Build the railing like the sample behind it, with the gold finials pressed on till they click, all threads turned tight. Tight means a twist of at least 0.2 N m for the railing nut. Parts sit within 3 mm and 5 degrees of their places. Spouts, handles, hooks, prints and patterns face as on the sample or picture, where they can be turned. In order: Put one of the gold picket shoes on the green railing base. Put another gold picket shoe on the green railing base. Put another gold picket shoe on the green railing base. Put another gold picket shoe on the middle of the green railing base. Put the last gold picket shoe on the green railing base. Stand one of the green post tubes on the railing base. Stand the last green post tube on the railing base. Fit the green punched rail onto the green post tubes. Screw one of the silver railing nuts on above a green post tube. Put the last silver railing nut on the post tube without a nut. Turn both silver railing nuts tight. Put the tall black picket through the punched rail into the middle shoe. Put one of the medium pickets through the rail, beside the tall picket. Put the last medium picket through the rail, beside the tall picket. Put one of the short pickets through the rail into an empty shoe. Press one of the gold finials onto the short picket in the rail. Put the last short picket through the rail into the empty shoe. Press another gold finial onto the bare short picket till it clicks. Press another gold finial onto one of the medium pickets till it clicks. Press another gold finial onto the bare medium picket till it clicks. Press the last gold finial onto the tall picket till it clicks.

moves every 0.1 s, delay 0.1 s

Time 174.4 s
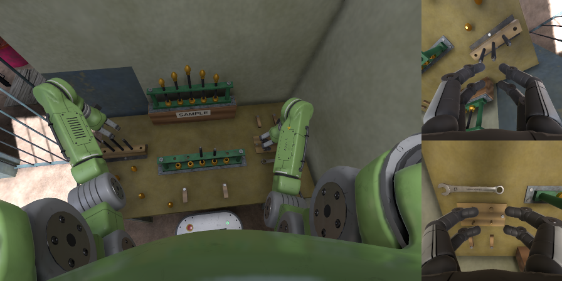C564 R567692339500600499401500486041t519472631i518529631m482528631r482472631e549640265 L398668346508599513412501548024t518520647i518480647m482480647r482520647e432619272

L501512499
L501504499
L501501499
hold
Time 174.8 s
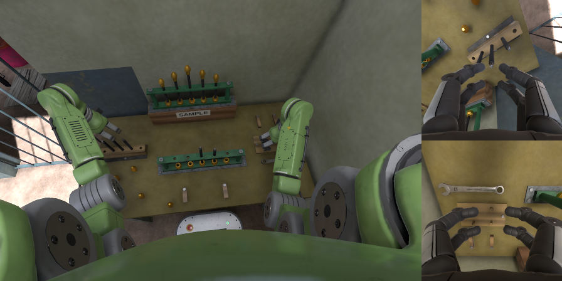C564 R567692339500600499401500486041t519472631i518529631m482528631r482472631e548640265 L397672345507599513412500548024t518520647i518480647m482480647r482520647e431621271

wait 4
L501499499
hold
L501499499
hold
hold
L500508499t500497500i500503500m500503500r500497500
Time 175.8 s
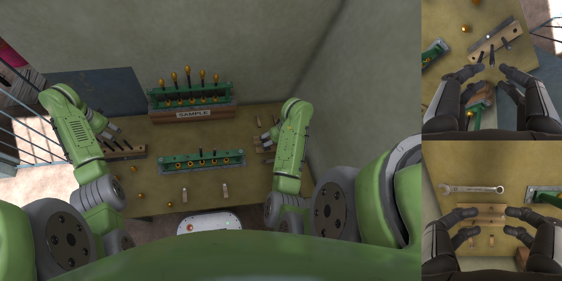C564 R567692339500600499401500486041t519472631i518529631m482528631r482472631e548640265 L397673346507599513412500548024t518520647i518480647m482480647r482520647e431621271

L501516499t500495500i500505500m500505500r500495500
L501515500t500495500i500505500r500495500
L500509500t500495500i500505500m500505500r500495500
L500504499t500495500i500505500m500505500r500495500
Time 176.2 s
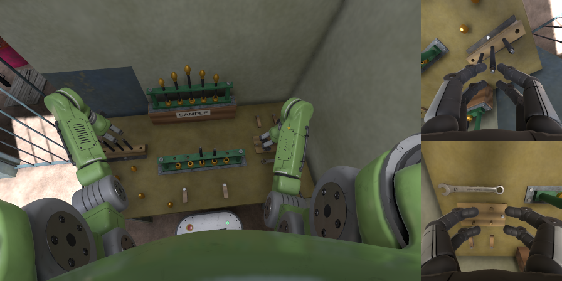C564 R567692339500600499401500486041t519472631i518529631m482528631r482472631e548640265 L397678346507599513412500548015t518515647i518484647m482484647r482516647e432623271

Lt500495500i500505500m500505500r500495500
Lt500495500i500506500m500505500r500495500
Lt500500499i500501500m500505500r500495500
Li500500499m500505500r500495500
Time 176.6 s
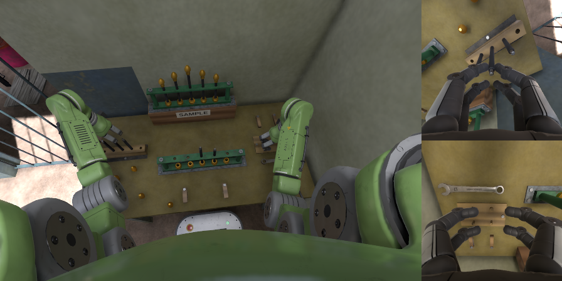C564 R567692339500600499401500486041t519472631i518529631m482528631r482472631e548640265 L397679346507599513412500548008t518511647i518487648m482490647r482510647e432623271

Lt500497499i500504499m500501500r500499500
Lt500489497i500514495m500509495r500491495
Lt500483493i500523489m500518489r500482489
L500498499t500480490i500529485m500524486r500476486
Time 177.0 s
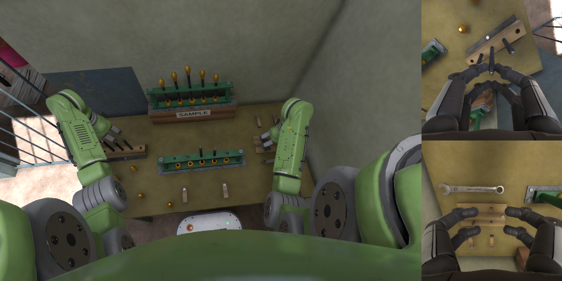C564 R567692339500600499401500486041t519472631i518529631m482528631r482472631e548640265 L397679346507599513412500548006t518510647i518488647m482494646r482506646e432623271

L500495499i500529484m500522487
L500488499r500478487
L501480499
L501471499
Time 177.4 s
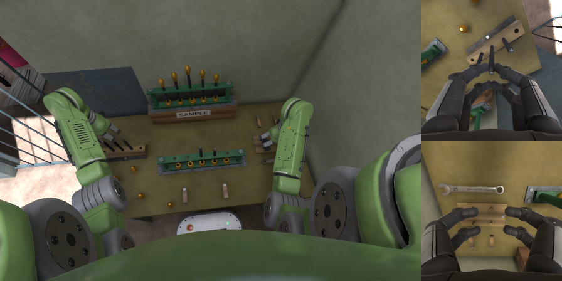C564 R567692339500600499401500486041t519472631i518529631m482528631r482472631e548640265 L397676346507599513412500548005t518510647i518489647m482495645r482505645e432622271

L501466499
L502468497500500499500
L504474495
L509485492500502500500
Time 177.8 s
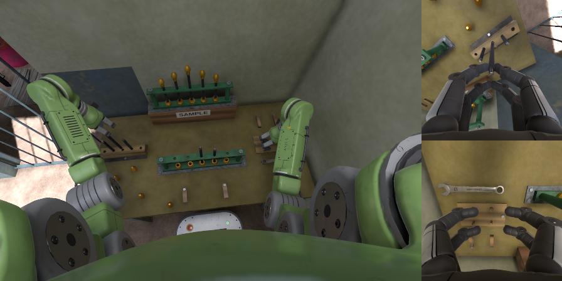C564 R567692339500600499401500486041t519472631i518529631m482528631r482472631e548640265 L398662345507599513412500548005t518510647i518489647m482495645r482505645e431618272

Re500501501 L514494488500506500500e508496489
L522496485500511500500
L529494485500515500500
L535491487499518500500
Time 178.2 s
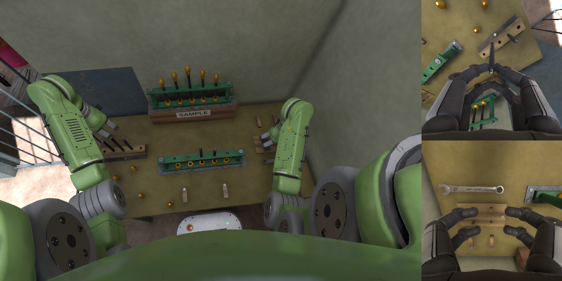C564 R567692339500600499401500486041t519472631i518529631m482528631r482472631e548640265 L406659340509599513419500558005t518510647i518489647m482495645r482505645e435616267

L541488490499518500500
L545487495500518499500
L547488500500518499500
L548487504499518500500
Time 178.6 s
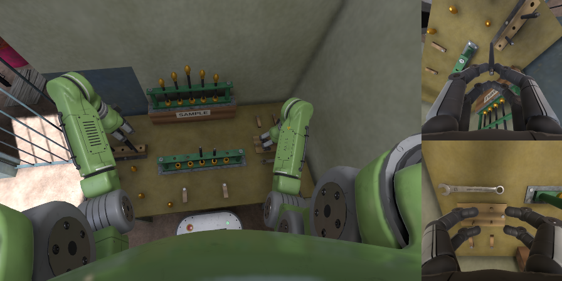C564 R567692339500600499401500486041t519472631i518529631m482528631r482472631e548640265 L424654337512599510438499578005t518510647i518489647m482495645r482505645e441614261

L548486505499518500500
L548486503500517499500
L548486499500517499500e508498504
L547485494500518499500e509499502
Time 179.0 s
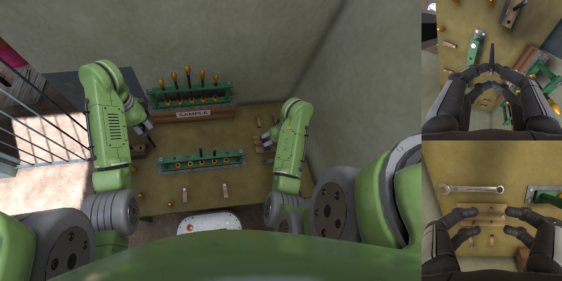C564 R567692339500600499401500486041t519472631i518529631m482528631r482472631e548640265 L445648338513599506461500592005t518510647i518489647m482495645r482505645e445611262

L546485489500518499500e509498500
L543487484500516499500
L540490482500513499500
L534496482500508499500
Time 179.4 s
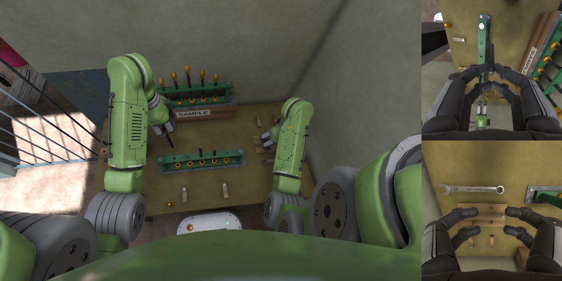C564 R567691339500600499401500486041t519472631i518529631m482528631r482472631e548640265 L465643333514599502485500599005t518510647i518489647m482495645r482505645e448610261

L528502483
L521505486
L515504489
L509501493
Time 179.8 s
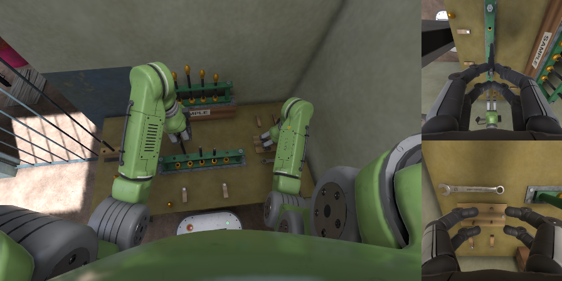C564 R567691339500600499401500486041t519472631i518529631m482528631r482472631e548640265 L477643327515599502490500599005t518510647i518489647m482495645r482505645e450611257

L505500496
hold
hold
hold
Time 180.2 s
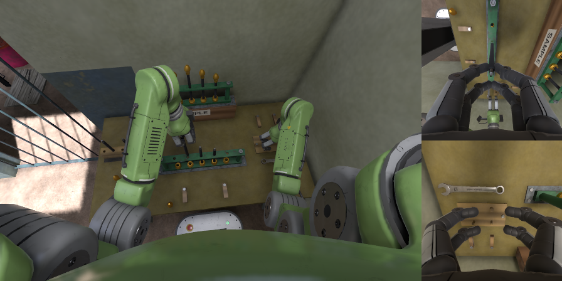C564 R567691339500600499401500486041t519472631i518529631m482528631r482472631e548640265 L479644326515599502490500599005t518509647i518489647m482495645r482505645e451612256

hold
hold
L499499498
hold
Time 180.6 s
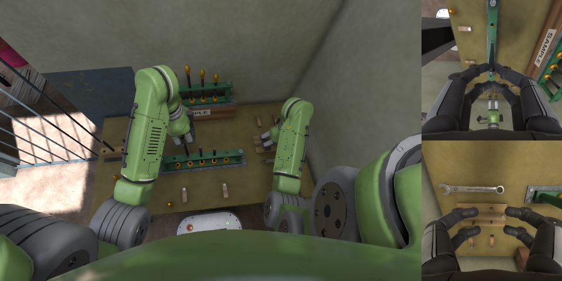C564 R567691339500600499401500486041t519472631i518529631m482528631r482472631e548640265 L479644326515599502490500599005t518510647i518489647m482495645r482505645e451612256

hold
L499500499
hold
L499500499
